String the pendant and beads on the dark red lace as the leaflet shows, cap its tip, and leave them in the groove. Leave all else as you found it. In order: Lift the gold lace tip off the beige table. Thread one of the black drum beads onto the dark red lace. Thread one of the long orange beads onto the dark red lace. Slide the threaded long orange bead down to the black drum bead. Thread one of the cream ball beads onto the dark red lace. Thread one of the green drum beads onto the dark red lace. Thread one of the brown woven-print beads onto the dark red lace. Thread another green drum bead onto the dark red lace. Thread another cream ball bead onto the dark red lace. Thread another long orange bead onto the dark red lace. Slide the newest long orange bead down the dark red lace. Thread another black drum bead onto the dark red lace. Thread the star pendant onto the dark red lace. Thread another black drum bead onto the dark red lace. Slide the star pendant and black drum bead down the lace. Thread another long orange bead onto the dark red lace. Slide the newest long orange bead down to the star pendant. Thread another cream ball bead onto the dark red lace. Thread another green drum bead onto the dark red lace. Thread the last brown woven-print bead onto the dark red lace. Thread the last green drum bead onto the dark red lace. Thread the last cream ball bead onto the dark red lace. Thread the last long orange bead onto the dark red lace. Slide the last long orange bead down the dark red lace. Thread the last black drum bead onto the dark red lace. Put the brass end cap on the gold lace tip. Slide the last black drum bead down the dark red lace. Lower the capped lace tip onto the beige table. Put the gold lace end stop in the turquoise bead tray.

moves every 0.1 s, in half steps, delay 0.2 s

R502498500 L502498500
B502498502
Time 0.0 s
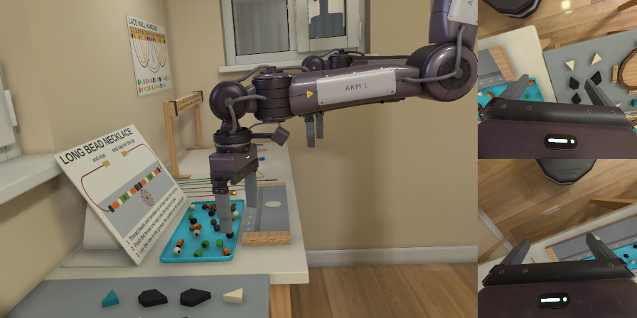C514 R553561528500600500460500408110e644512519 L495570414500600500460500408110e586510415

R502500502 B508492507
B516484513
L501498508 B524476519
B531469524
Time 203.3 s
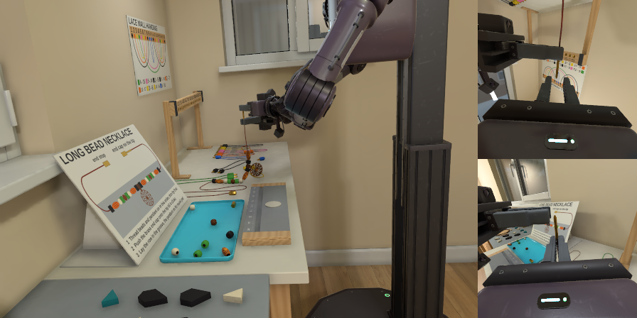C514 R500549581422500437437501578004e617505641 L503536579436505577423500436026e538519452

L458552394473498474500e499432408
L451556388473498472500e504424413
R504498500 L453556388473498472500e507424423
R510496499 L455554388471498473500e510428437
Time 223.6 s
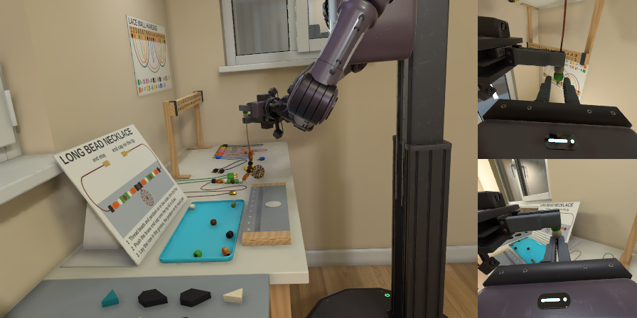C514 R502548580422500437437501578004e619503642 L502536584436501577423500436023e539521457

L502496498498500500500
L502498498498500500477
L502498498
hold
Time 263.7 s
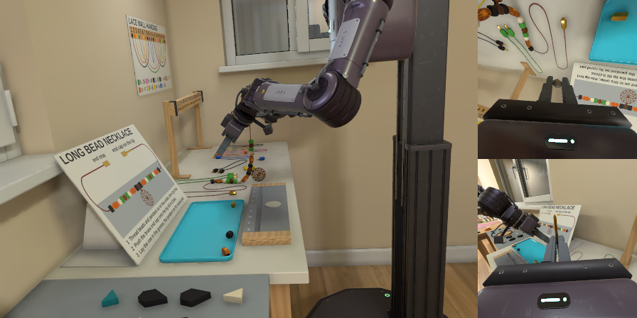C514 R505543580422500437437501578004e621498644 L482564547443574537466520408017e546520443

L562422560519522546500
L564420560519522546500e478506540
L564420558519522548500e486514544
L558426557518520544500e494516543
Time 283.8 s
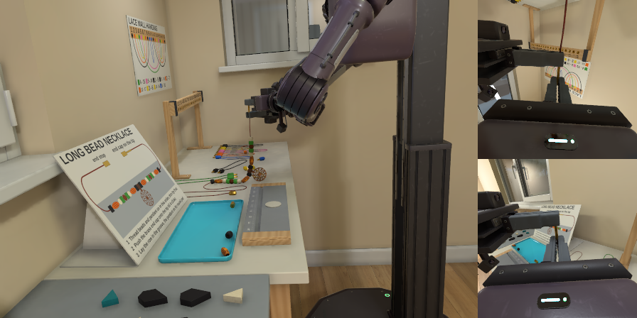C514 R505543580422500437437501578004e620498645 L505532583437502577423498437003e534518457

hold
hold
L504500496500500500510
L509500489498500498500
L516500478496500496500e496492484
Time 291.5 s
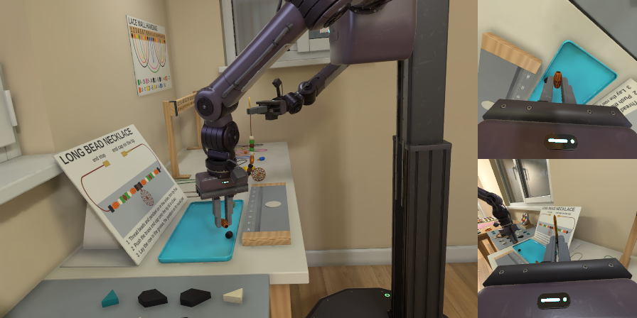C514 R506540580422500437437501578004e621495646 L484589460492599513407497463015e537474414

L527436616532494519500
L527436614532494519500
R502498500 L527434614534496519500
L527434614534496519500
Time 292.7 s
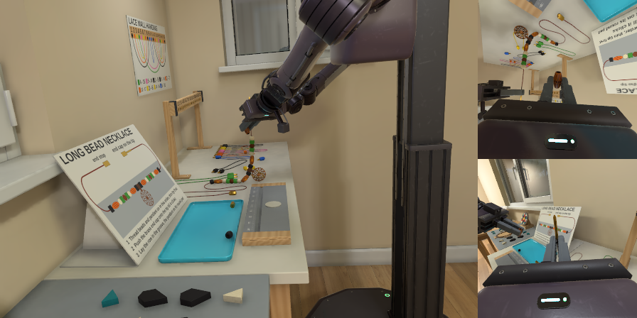C514 R506540580422500437437501578004e621495646 L502545536452554569416493446015e540483414

L529432608534494521500e469590599
L528432604532492521500e481590610
L524438598530492519500e491580613
L504456584526494516500e495556597
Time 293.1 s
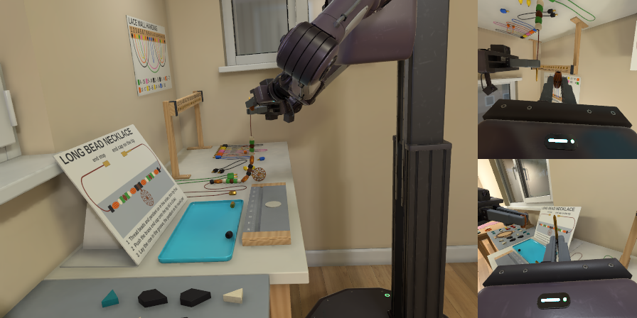C514 R506540580422500437437501578004e621495646 L508530561443528577419496441015e532501432

L486476566521496514500e497534575
L482490542517498510500
L486496519511498505500
L493498507
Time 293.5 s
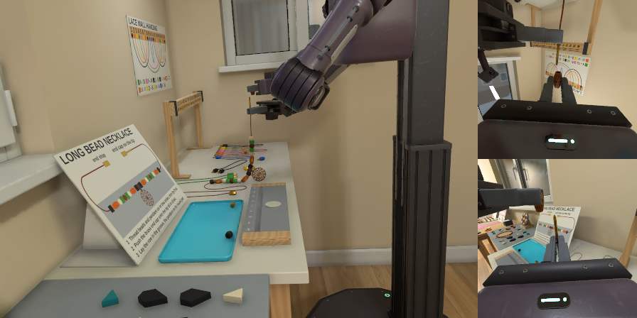C514 R506540580422500437437501578004e621495646 L509520580437505577422499437015e530514454

hold
hold
hold
hold
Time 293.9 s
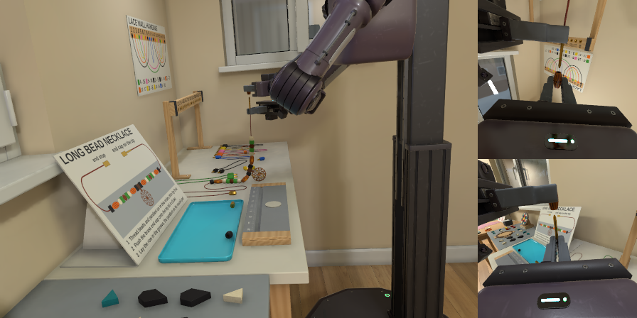C514 R506540580422500437437501578004e621495646 L507520583436500577423500436015e531515457

hold
L501498494
hold
hold
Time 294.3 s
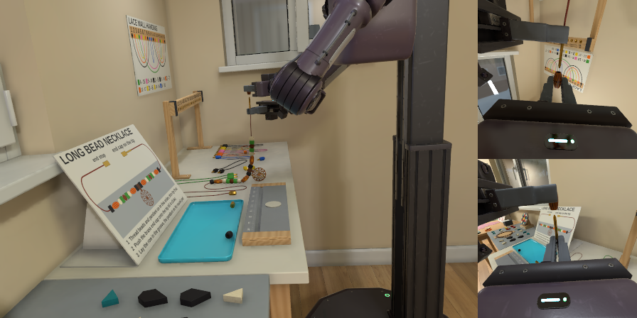C514 R506540580422500437437501578004e621495646 L507520583436500577423500436015e531515457

hold
L502506498
L502512500
L502514500
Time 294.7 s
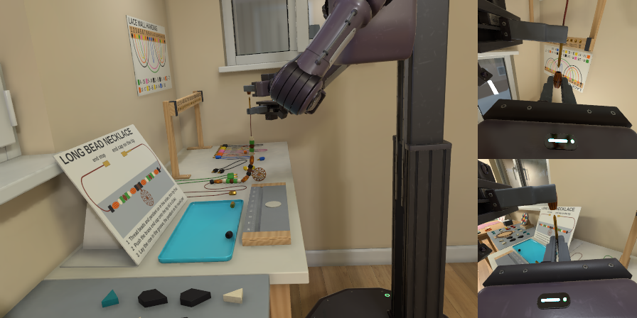C514 R506540580422500437437501578004e621495646 L507520583436500577423500436015e531515457

L502514498
L504512496
L502510496
L502506498
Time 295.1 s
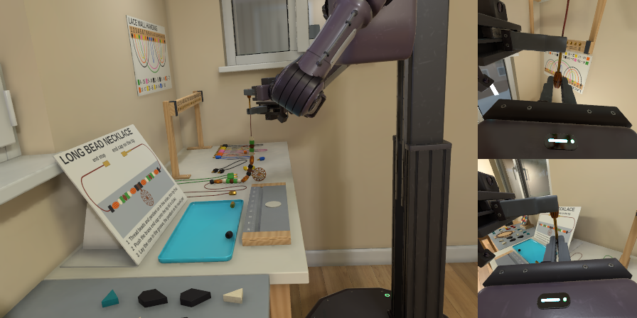C514 R506540580422500437437501578004e621495646 L507524583436500577423500436015e532516457

hold
hold
hold
L502502498
L502506498
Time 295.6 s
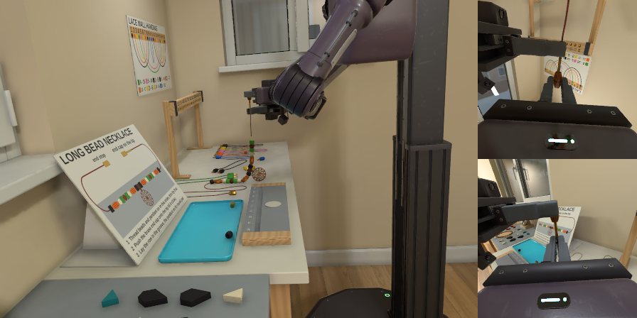C514 R506540580422500437437501578004e621495646 L507525583436500577423500436015e532516457

L502508498
L502506498500500502510
L502504498500500502506
hold
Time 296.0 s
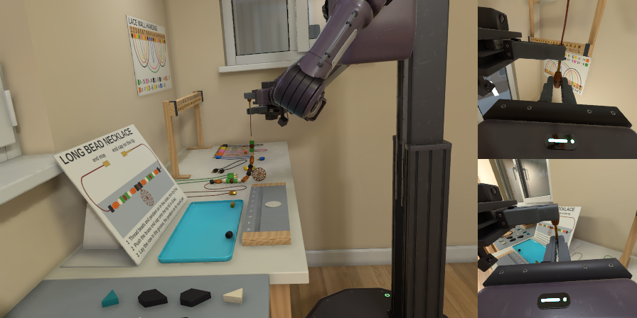C514 R506540580422500437437501578004e621495646 L507526583436500577423500436015e532517457

hold
hold
hold
L504498498500500500479
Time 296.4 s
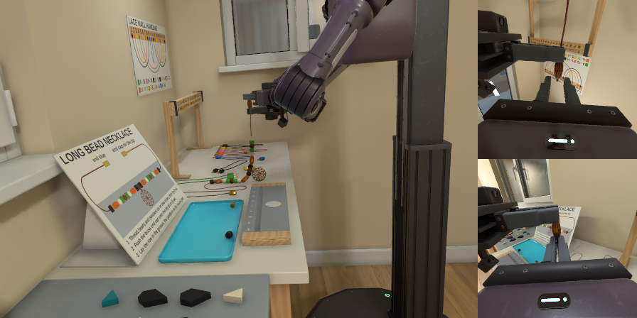C514 R506540580422500437437501578004e621495646 L507527583436500577423499436023e533517458

hold
hold
hold
hold
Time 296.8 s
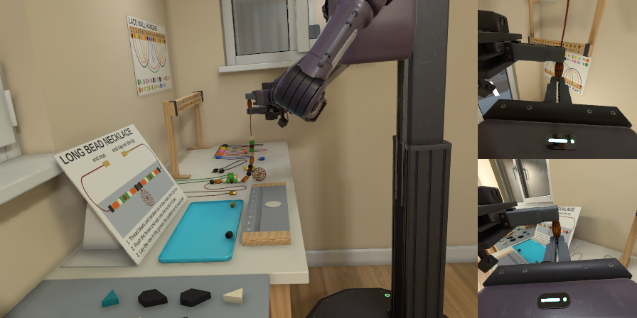C514 R506540580422500437437501578004e621495646 L507527583436500577423499436003e533517458

hold
R502498498500500500510
R502498498500500500509
hold
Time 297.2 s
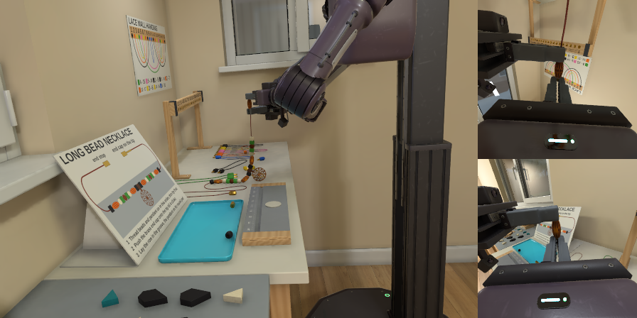C514 R506540580422500437437501578004e621495646 L507527583436500577423499436003e533517458

hold
hold
hold
R502498498500500500497
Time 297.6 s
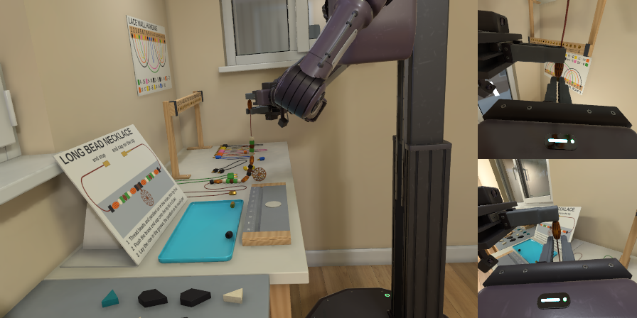C514 R506540580422500437437501578013e621495646 L507527583436500577423499436003e533517458

hold
R502500498
R502508498502500498500
R502520498506500495500
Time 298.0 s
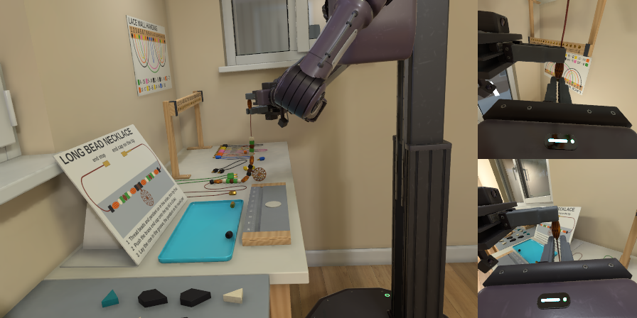C514 R506540580422500437437501578010e621495646 L507527583436500577423499436003e533517458

R498544498511500489500
R496566500514500483503
R507566511514500483500
R522552522511500485515
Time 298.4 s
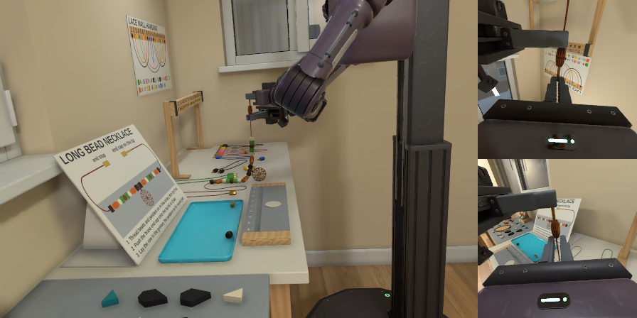C514 R506547580422509437437501578010e620496646 L507527583436500577423499436003e533517458

R541530530507500491500e513472509 L502498498
R552510535
R545500530
R530498517
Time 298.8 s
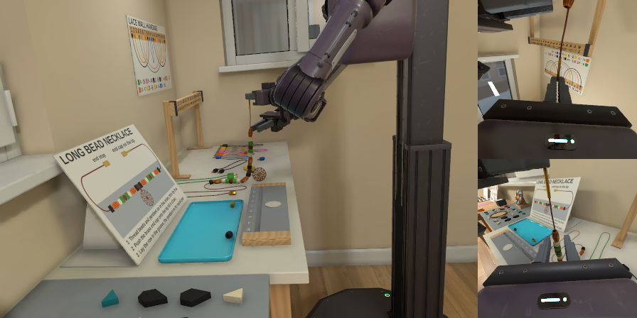C514 R512557586424520438437501578025e620493648 L507527583436500577423499436003e533517458

R515498507
hold
hold
hold
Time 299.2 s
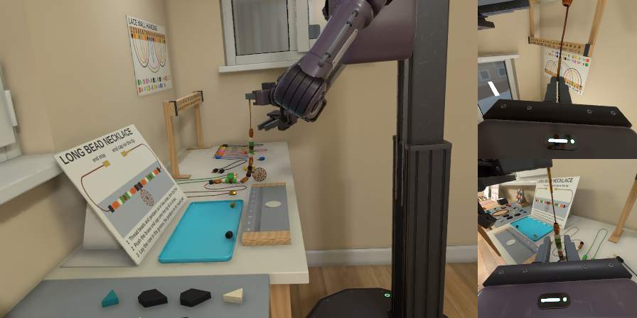C514 R517557590424520438437501578025e622487649 L507527583436500577423499436003e533517457

hold
hold
hold
hold
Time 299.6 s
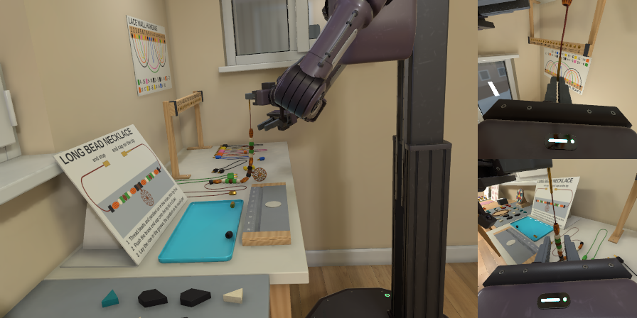C514 R517557590424520438437501578025e622487649 L507527583436500577423499436003e533517457

hold
hold
R502496498
R502490496498500502500
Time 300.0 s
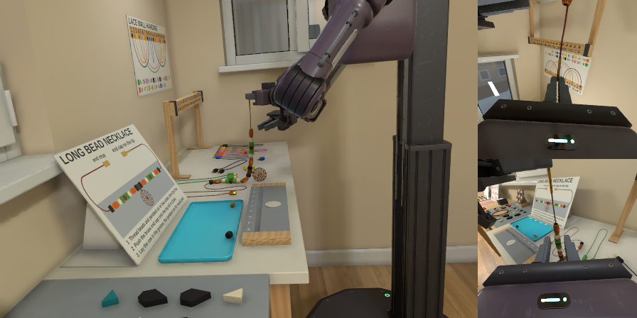C514 R517557590424520438437501578025e622487649 L507527583436500577423499436003e533517457

R502480496496500504500
R497462492493500509500
R493444489489500515500
R486434481486500517500
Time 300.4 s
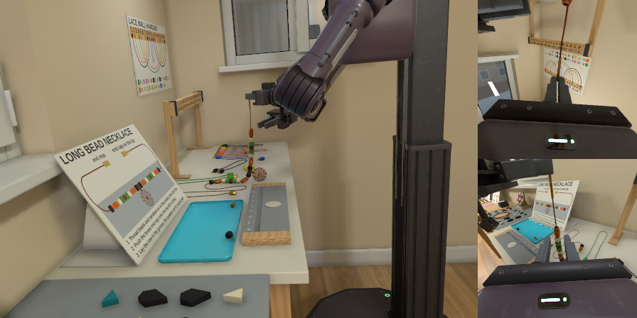C514 R517554590423517438437501578025e623486649 L507527583436500577423499436003e533517457

R477434472486500517500
R467456467491500511500
R462482465
R471496473
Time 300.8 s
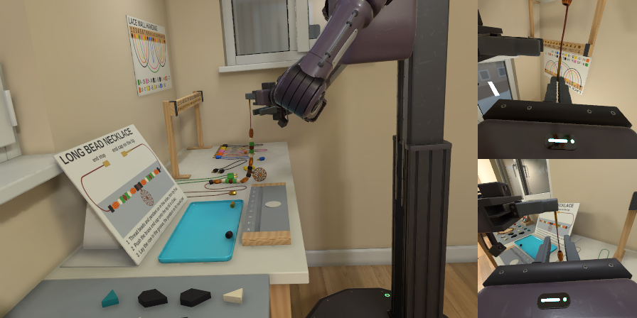C514 R513541585422501437437501578025e624488648 L507527583436500577423499436003e533517457

R484498483
R495498490 L504498498
hold
hold
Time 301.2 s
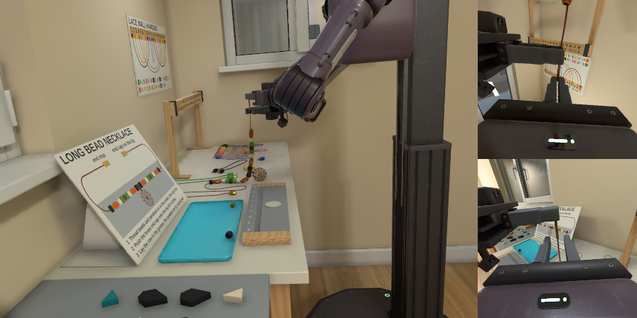C514 R506540580422500437437501578025e621494647 L506527583436500577423499436003e533517457

R502498498500500500475
hold
hold
hold
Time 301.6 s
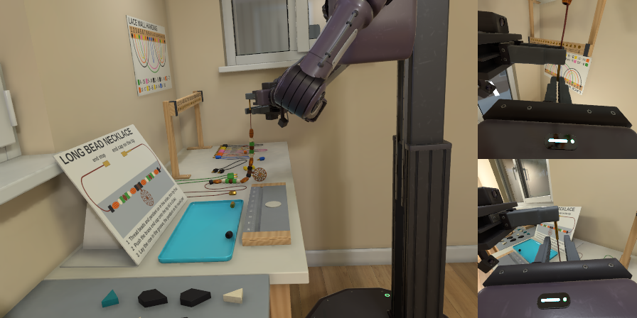C514 R506540580422500437437502578025e621495646 L507527583436500577423499436003e533517457

hold
hold
hold
hold
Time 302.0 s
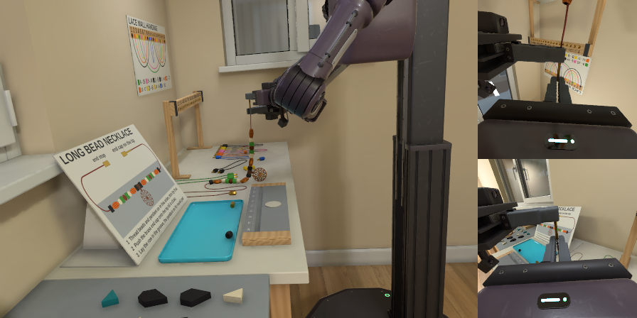C514 R506540580422500437437502578004e621495646 L507527583436500577423499436003e533517457

hold
hold
L502498498500500500510
L502498498500500500509
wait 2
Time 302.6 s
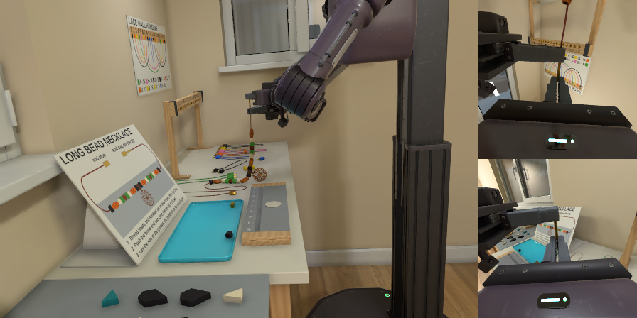C514 R506540580422500437437502578004e621495646 L507527583436500577423499436003e533517457

hold
hold
L505500493502500498512
L511500485502498496500e502500496
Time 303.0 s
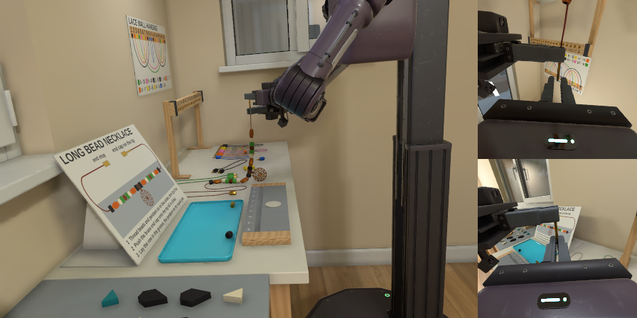C514 R506540580422500437437502578004e621495646 L507527583436500577423499436012e533517457

L517502470501492490500e509506491
L524506455502486484500e523514486
L516518440502480478500
L497532428503474472500
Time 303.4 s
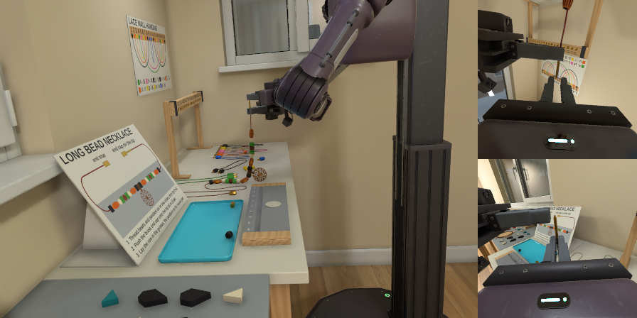C514 R506540580422500437437502578004e621495646 L509527578433503574426505433018e534517456

L480546416505470465500
L473554406504466461500e529502463
R502496498 L470558402504464459500e524498461
R504490498 L470558402506464459500e524494459
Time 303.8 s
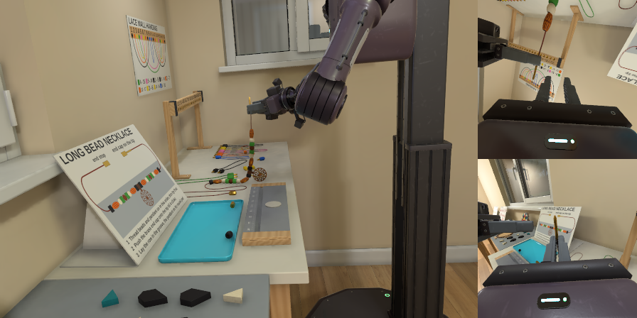C514 R507540580422500437437502578004e621495646 L507536562422519560444522420024e542521449

R508482497 L474560402506464457500e520488456
R510474497 L476560402504464457500e515482452
R508474497 L476560400504464457500e515474448
R506478497 L476560402506464457500e516466440
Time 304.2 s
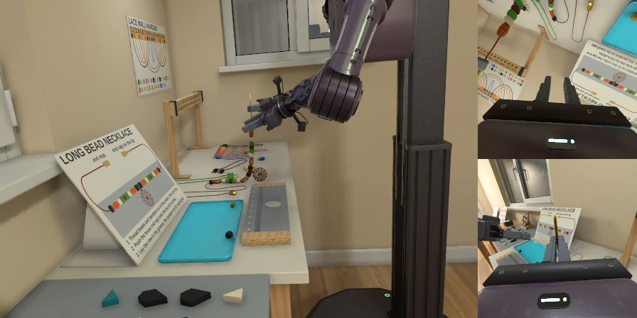C514 R507537580422500437437502578004e621493647 L501549540419544539478539410024e547519440

R506484497 L479554412504468461500
L484544423503472468500
R502498498500500502500 L487540431503474470500
R502498498 L488538435505476471500e563494468
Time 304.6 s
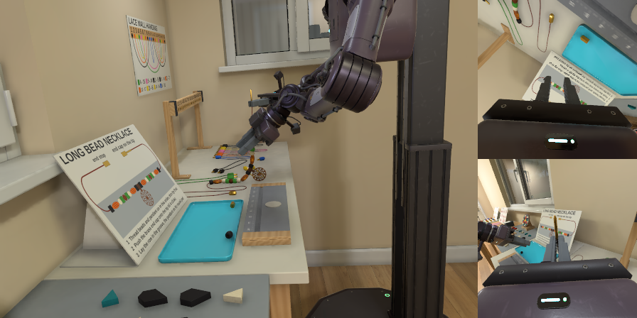C514 R508533580422501437437502578004e622489649 L495562520428567520514543411024e551512427

L490538439503478474500
L492536440503480474500
L490536439503478472500
L487540431503476470500
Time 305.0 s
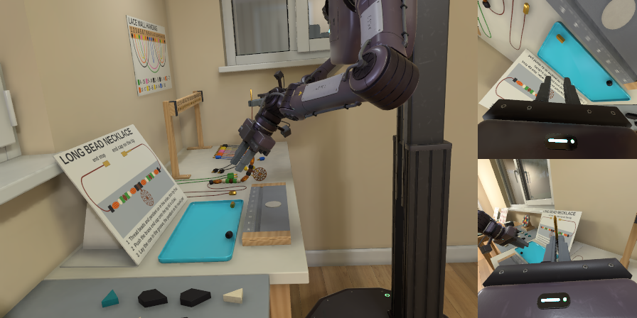C514 R508533580422500437437501578004e622489648 L492571506441580510539539417024e564511421

L485540427503474470500e553570593
L484546417503470466500e528570618
L483550409502466462500e496564643
L486550415504468459500e461548638
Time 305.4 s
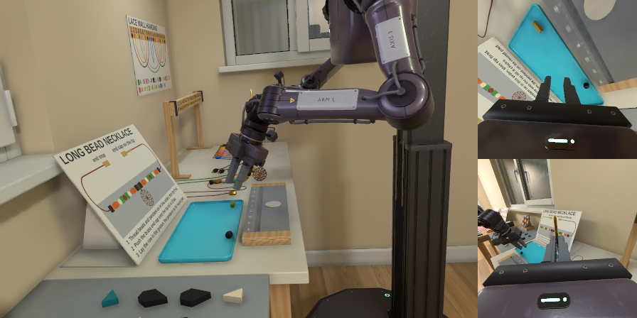C514 R508533580422500437437501578004e622489648 L489580490460592503563529428024e580525434

L485544425504472463500e437526615
L486534441503476472500e440510582
L490524455502482478500e450500547
L491514465500488484500e458494522
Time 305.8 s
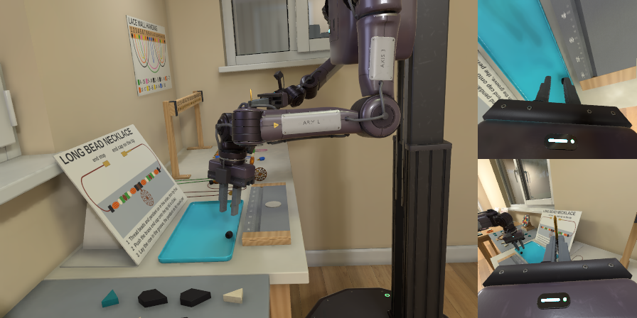C514 R508533580422500437437501578004e622489648 L486591472488599500584510446024e574535462

L491508473499490488500e464494505
L494504482499494494500
L497500492500498498500
hold
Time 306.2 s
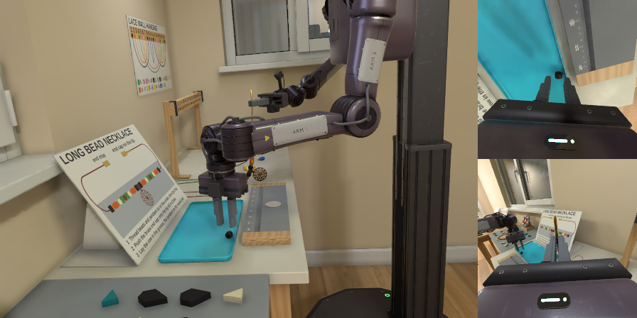C514 R508533580422500437437501578004e622489648 L485595466500600500589500454024e566534469

hold
hold
L502506496
L501514494500498502500
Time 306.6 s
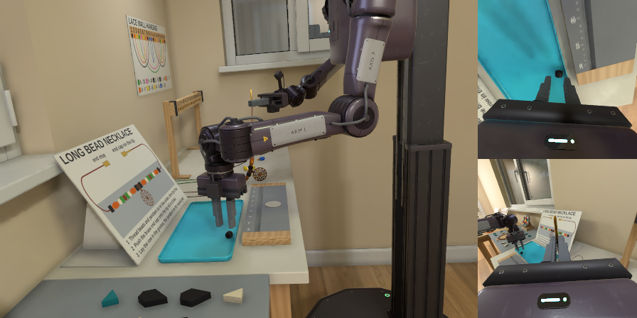C514 R508533580422500437437501578004e622489648 L484595465500600500589500455024e565534469

L504522496
L502526498
L498518498
L494508501
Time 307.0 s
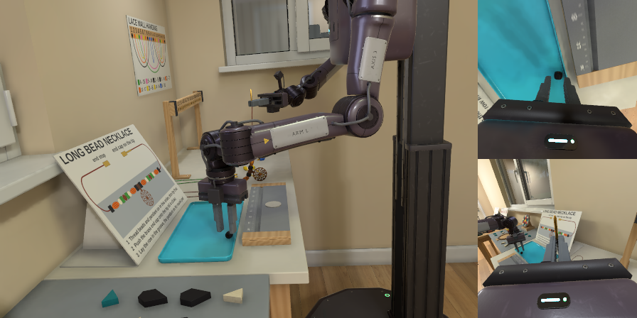C514 R508533580422500437437501578004e622489648 L485599465500600500590500455024e566534465

L490504505
L492506505
L496508502
L500510500
